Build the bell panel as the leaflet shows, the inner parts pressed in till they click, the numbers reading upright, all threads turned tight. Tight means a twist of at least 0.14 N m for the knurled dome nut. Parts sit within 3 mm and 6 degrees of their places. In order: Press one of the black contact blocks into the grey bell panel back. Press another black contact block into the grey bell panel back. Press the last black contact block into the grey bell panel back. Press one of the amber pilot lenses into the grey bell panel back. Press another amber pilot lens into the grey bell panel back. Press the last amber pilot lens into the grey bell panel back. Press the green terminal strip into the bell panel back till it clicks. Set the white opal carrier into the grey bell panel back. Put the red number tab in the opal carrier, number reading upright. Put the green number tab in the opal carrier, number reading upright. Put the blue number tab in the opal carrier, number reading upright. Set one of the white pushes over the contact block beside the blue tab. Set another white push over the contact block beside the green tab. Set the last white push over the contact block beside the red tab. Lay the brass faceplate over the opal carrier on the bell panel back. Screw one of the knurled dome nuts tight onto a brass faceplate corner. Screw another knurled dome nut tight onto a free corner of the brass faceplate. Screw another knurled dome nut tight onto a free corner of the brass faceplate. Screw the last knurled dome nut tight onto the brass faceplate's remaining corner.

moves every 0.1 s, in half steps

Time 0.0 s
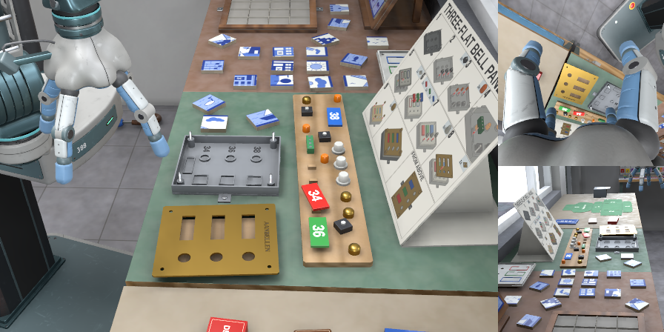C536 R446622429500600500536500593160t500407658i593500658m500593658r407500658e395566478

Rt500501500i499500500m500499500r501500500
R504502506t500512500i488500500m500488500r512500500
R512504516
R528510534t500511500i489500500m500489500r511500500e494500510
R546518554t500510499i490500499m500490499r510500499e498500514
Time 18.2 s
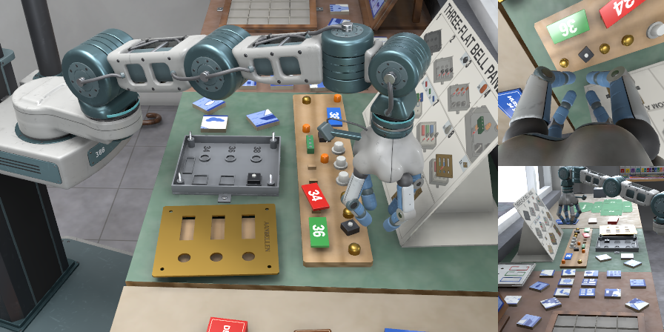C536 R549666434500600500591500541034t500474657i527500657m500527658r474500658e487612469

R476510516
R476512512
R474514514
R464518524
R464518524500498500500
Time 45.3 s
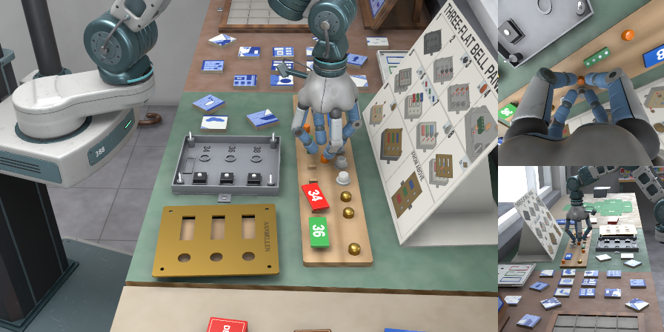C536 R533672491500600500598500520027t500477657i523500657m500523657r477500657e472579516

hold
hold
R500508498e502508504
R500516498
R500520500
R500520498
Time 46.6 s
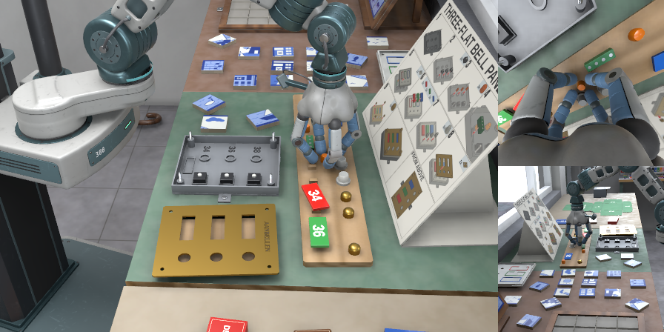C536 R533677491500600500598500520027t500477657i523500657m500523657r477500657e473581516

hold
Rt500504500i495500500r505500500
Rt500504500i495500500m500495500r505500500
Rt500504500i495500500m500495500r505500500
Rt500504500i495500500m500495500r505500500
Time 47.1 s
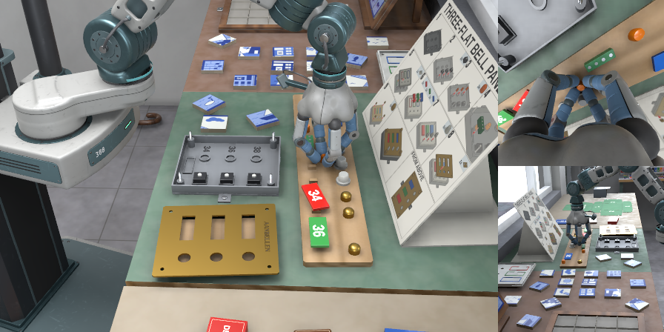C536 R533677491500600500598500520015t500483657i517500658m500517658r484500658e473581516

Ri499500500m500499500r503500500
Rt500504498i493500496m500493496r507500496
Rt500508495i486500492m500486492r513500492
Rt500511493i481500489m500481489r518500489
R500498500m500483490
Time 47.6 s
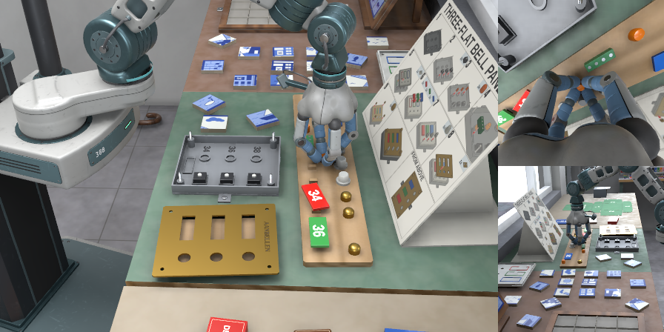C536 R533677491500600500598500520011t500485656i515500657m500515657r486500657e473581516

R492482502t500510495
R484466502
R468466506
R452476510
R434486511
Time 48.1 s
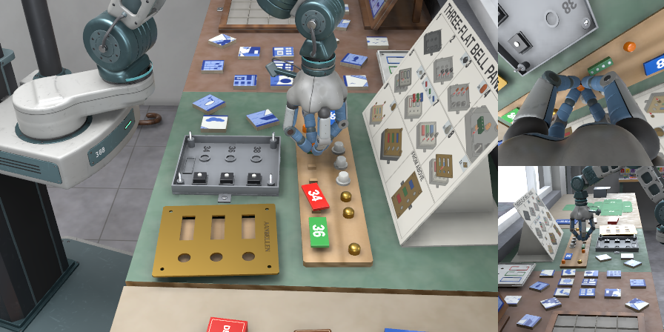C536 R527671492500600500598500520010t500485656i515500657m500514657r486500657e466576519

R420494513
R414500515
R416502515
R428510513
R444518509
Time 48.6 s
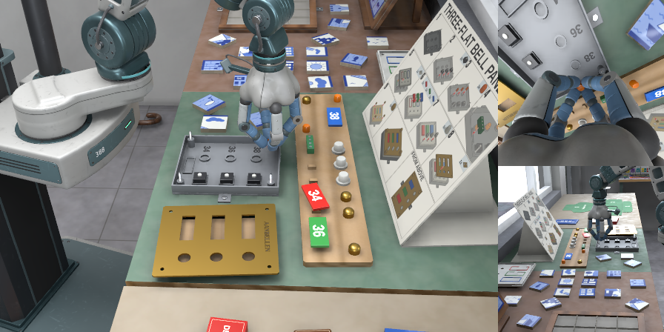C536 R505671495501600500598499520010t500485656i515500657m500514657r486500657e451569526

R462526506
R478528504
R490520502
R498508500
hold
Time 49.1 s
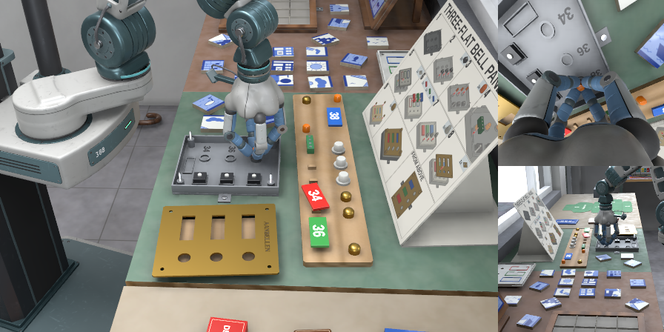C536 R500676496500600500598500520010t500485656i515500657m500514657r486500657e450569527

hold
hold
R500504500
R500508500
R500510500
R500508500
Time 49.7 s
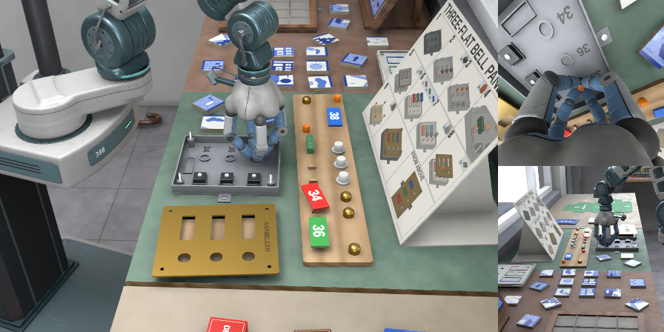C536 R500678496500600500598500520010t500485656i515500657m500514657r486500657e450569526

R500508500
R500508500
R500508500
R500512500
R500518500
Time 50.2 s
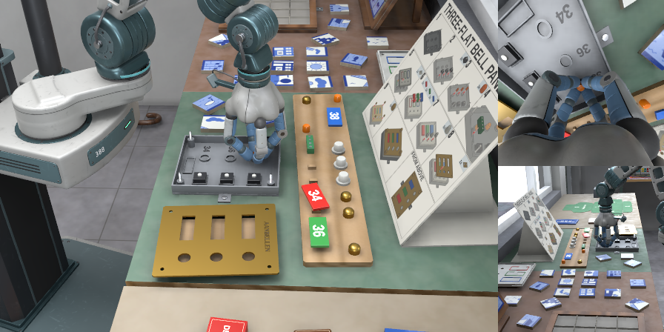C536 R500679496500600500598500520010t500485656i514500657m500514656r486500657e451569526

R500520500
R500520500
R498518500
R498508500
R498500500
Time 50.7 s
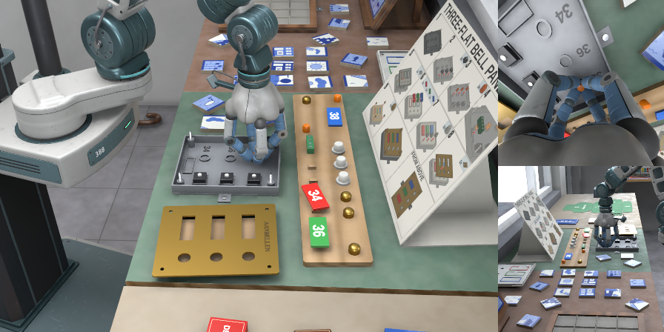C536 R500679496500600500598500520010t500485656i514500657m500514656r486500656e451569526

R498498500
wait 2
Rt500505498i491500496m500491496r509500496
Rt500501500i499500500m500500499r500500499
Rt500498500i502500500m500502500r498500500
Rt500496500i504500500m500504500r496500500
Rt500494500i507500500m500505500r494500500
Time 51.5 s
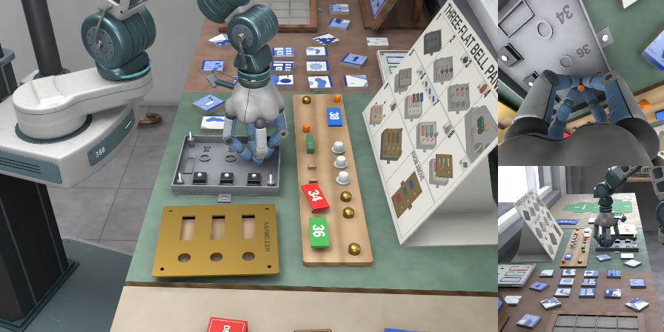C536 R500679496500600500598500520017t500482657i517500657m500518657r483500657e451569526

Rt500494500m500506500r493500500
Rr495500500
Rt500498501
R502490500
R504472502500502500500
